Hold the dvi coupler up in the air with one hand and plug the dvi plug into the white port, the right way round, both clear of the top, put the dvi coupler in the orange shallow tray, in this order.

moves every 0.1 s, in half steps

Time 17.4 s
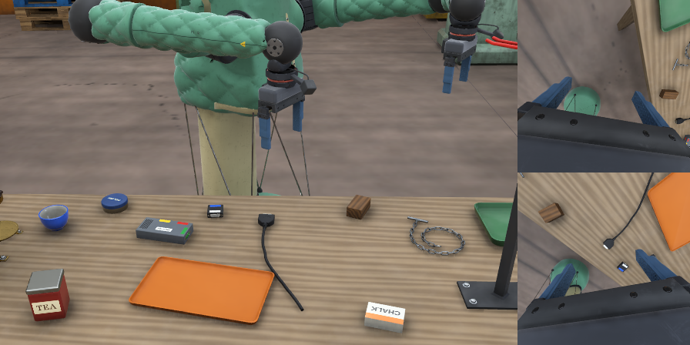C528 R509635533500600500439500421110e395575591 L628631605500600500438500421110e653592729

R499496504500500500460 L499496504500500500460
R489498507500502500460 L492500499498502500460
R472504510502506502460 L479504493498506498460
R454510514505514505469 L462510485497512495469
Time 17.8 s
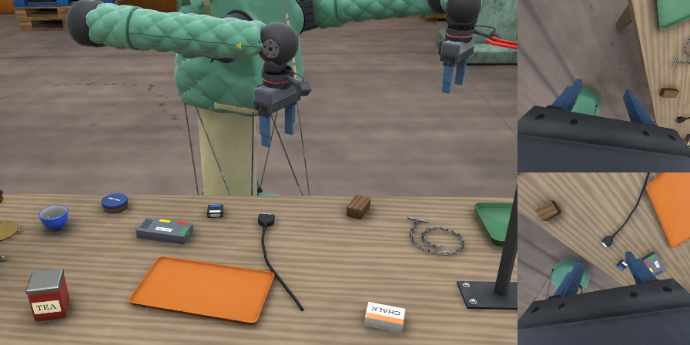C528 R506636534499600501436500423067e393578591 L625632603501600499436500423067e652592728

R439516516507522509500 L449512477495520493500
R431522521509528509500e475528509 L441516474493526493500
R428526522511530510500e479482521 L439516473491528493500
R424530524512532512500e480460528 L435518471489528492500
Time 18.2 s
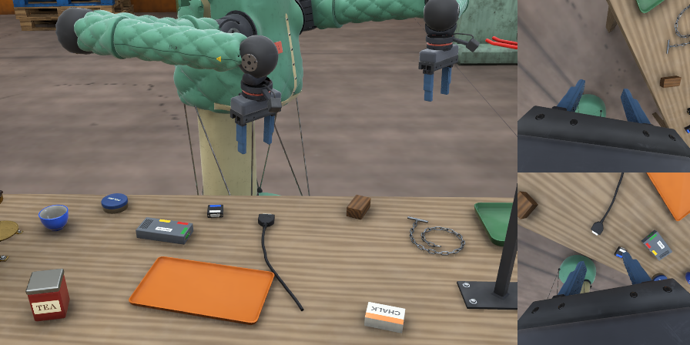C528 R491642538494599509422501438066e385582595 L613636597506600493422500437066e649594722

R424534526512534512500e482464526 L432518468487530492500
R430546525513534510500 L432518468489530492500
R434552521513532508500 L426520466489532492500e470512455
R439560518515534508500e487514504 L426522464487532494500
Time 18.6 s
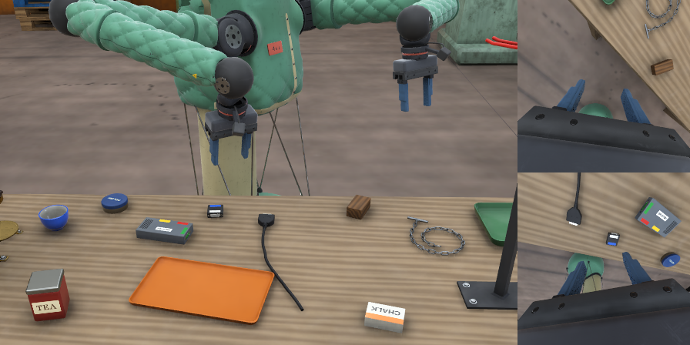C528 R477653542491597521409500459066e380573602 L598641589509598483410500456066e645595715

R449564517515534506500e493526495 L426518466487530494500
R457572518515534506500 L426520466486532496500
R468572516516532504500 L428518466486532496500
R478570513516532504500 L434516469486528498500
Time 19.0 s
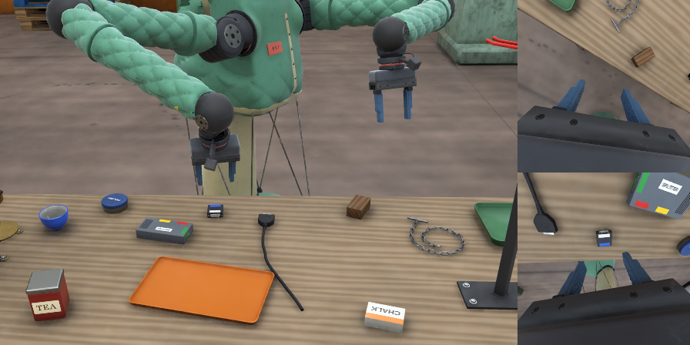C528 R468669545495594535401500484066e378575603 L582646581507596472402500478066e640598709

R486562510512526502500 L441514474488524498500
R493550507508520501500 L452510481490520499500
R497538506506512501500 L461506487494514499500e479514475
R499524504 L475502492496508499500e481510477
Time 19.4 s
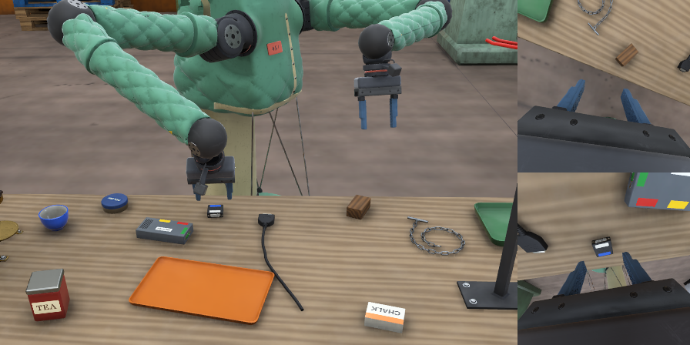C528 R467680546498591541400500497066e379579601 L572648577503594466400500491066e637602704

R499512504 L486500496e486510484
R499504504 L494500499e488508486
hold
hold
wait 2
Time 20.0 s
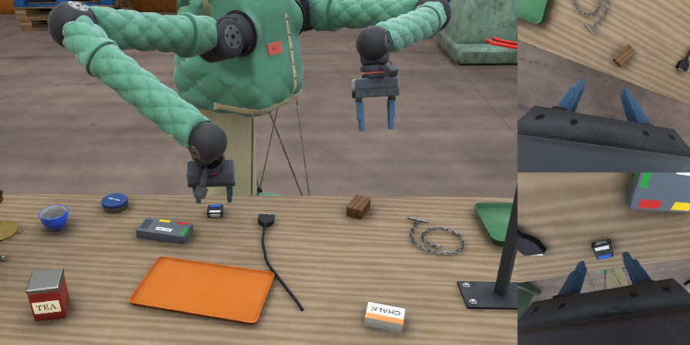C528 R467681546498591541400500496066e379580601 L571649576503594465400500492066e636602703

L499496504
R499494504 L499494506
R499492504
L499494504
hold
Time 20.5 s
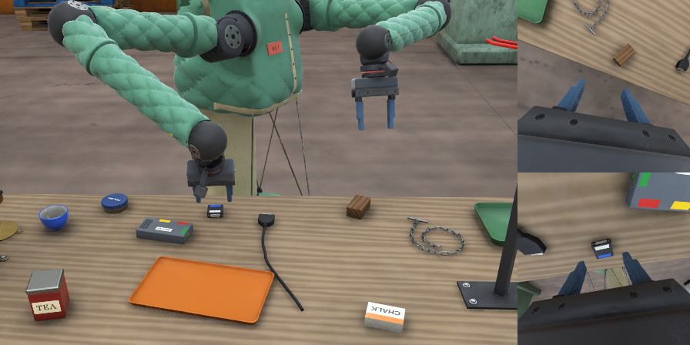C528 R467681546498591541400500496066e379580601 L571649576503594465400500492066e636601704

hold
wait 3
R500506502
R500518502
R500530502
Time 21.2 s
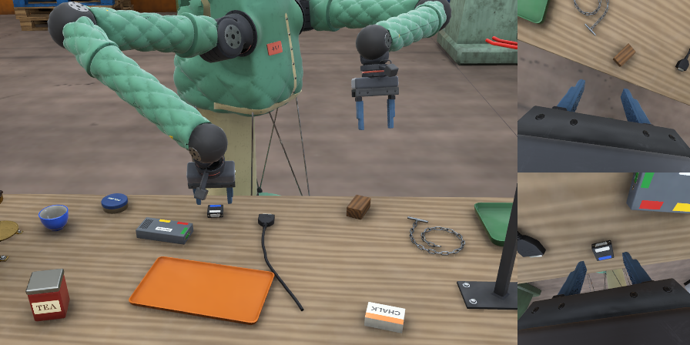C528 R467683546498591541400500496066e379581600 L571648576503594465400500491066e636601704

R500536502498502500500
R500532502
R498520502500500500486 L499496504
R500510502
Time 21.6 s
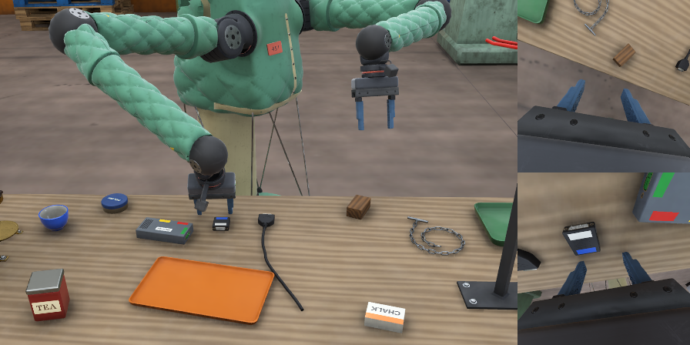C528 R467690546499591541400500497066e380584598 L571649576503594466400500492066e636601704

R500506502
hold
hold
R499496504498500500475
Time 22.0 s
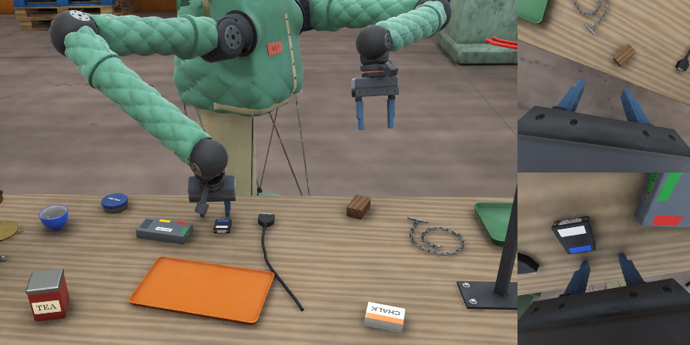C528 R467691546499591541400500497052e380585598 L571649576503594465400500492066e636601704

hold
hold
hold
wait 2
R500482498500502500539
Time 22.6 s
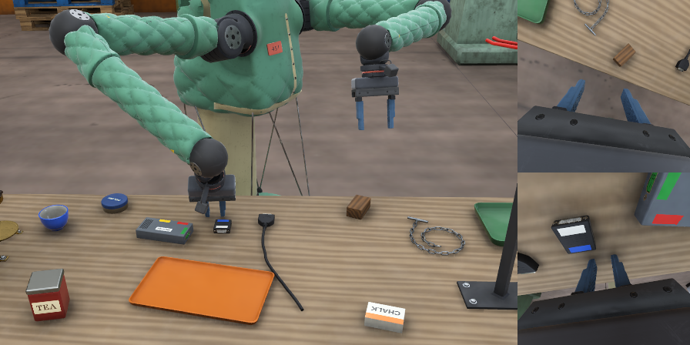C528 R467691546499592540400500497027e380585598 L571649576503594466400500491066e636601704

R503466490500504500500
R511458465500506500500
R518462444500508498500
R519478438500508498500
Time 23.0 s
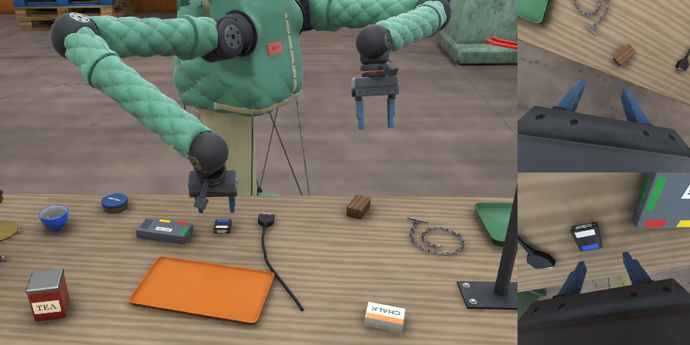C528 R469684539501591541400500501066e380588597 L571648577503594465400500491066e636601704

R516490444500508500500
R512498457
R510498473500504500500
R506498487
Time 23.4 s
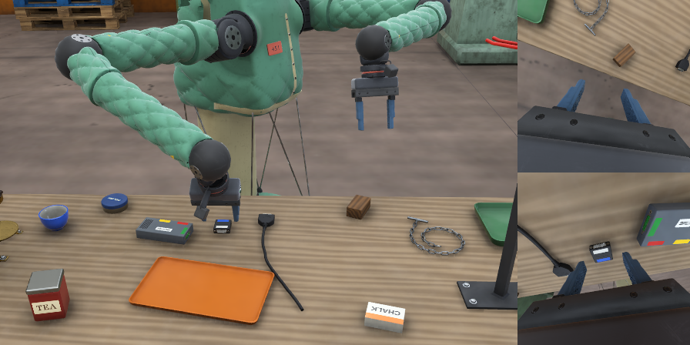C528 R472684529503591541400500506066e382600593 L571649576503594466400500492066e636601704

R503496496
R500496500
hold
hold
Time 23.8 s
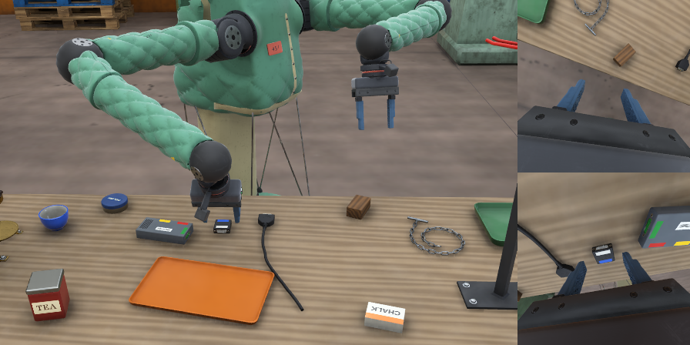C528 R472684528503591541400500506066e383601592 L571649576503594465400500491066e636601704

hold
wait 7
R497508506
R497520506
R497526506498500502500
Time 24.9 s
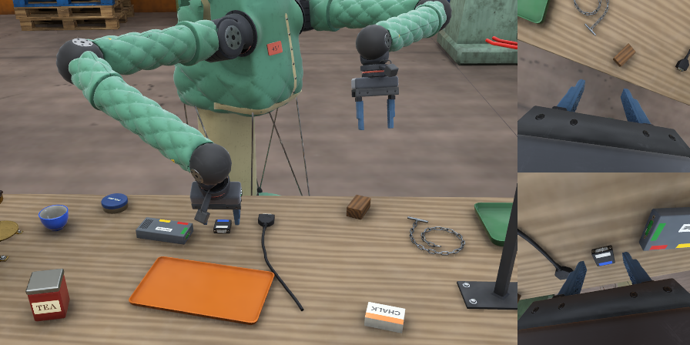C528 R472686528503591541400501506066e383602592 L571649576503594465400500492066e636601704

R497524504498500502486
R498516502
R500508502
R499502504
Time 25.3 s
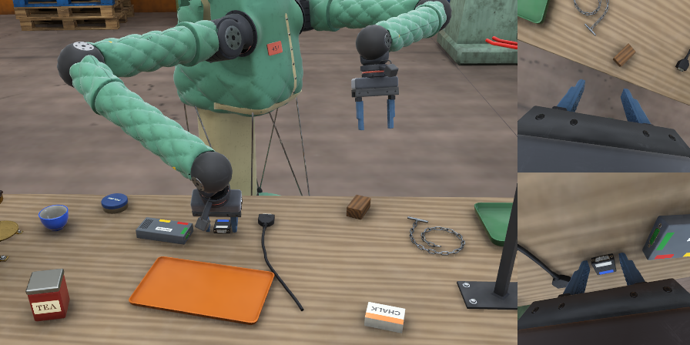C528 R472691528502592540400500506052e383604591 L571649576503594466400500492066e636601704

hold
hold
R499496504500500500475
hold
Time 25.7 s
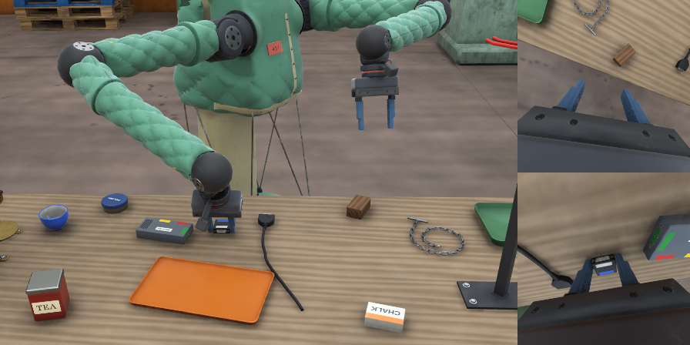C528 R472691528502591540400500506040e383604591 L571649576503594465400500492066e636601704

hold
hold
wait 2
R502482502 L490498499498502500500
R507466505 L481502493498506500500
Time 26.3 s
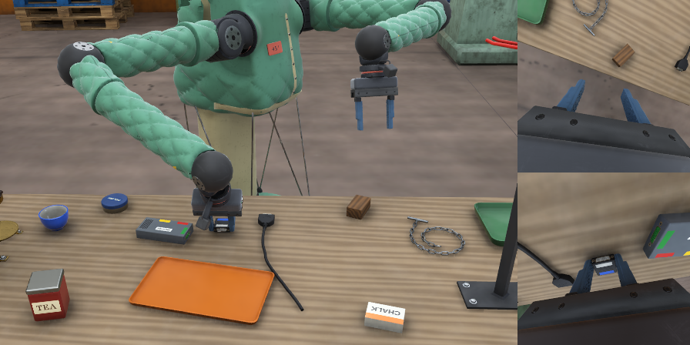C528 R472689528502591540400500506039e383604591 L570649576503594465400500493066e636601703

R523452511500504500500 L467506487496510499500
R542446516500506500500 L458508484492514501500
R563448523500510500500 L446512478492520501500
R581456529500516500500 L441514476490522501500e468528465
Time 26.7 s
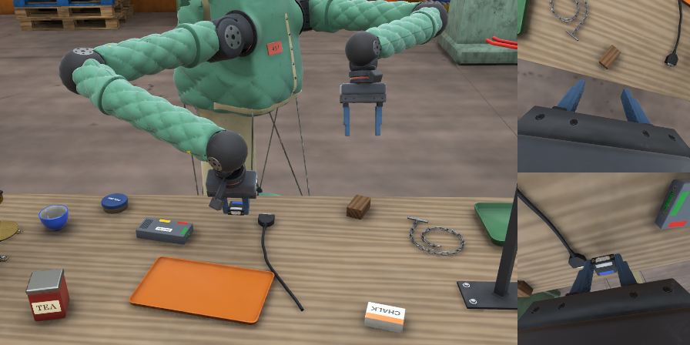C528 R483679531504592540401499512039e384607590 L560652571498592461400500505066e632605699

R591466531500518498500 L439516473490522501500e466526465
R597472532500518498500 L439516473490522501500e464528465
R595480531500516500500 L441518472490522503500e466536467
R598484534500516500500 L439520471490524503500
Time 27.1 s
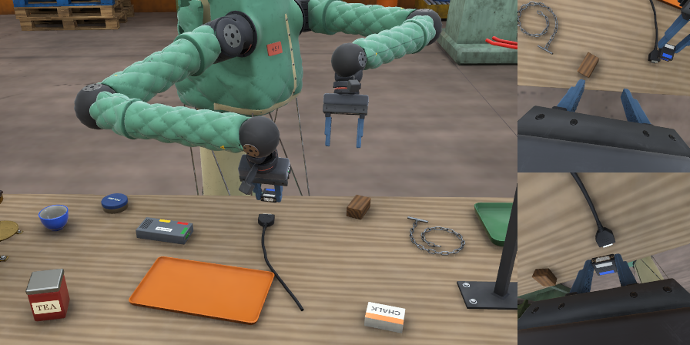C528 R504674537510591539403500525039e391629586 L547656564490589455402500521066e627610694

R598486534500518498500 L443522472490522503500
R596490534500518498500 L445526474490522503500
R585492530500514500500 L457524476492518503500
R569494526500510500500 L467522479492514503500
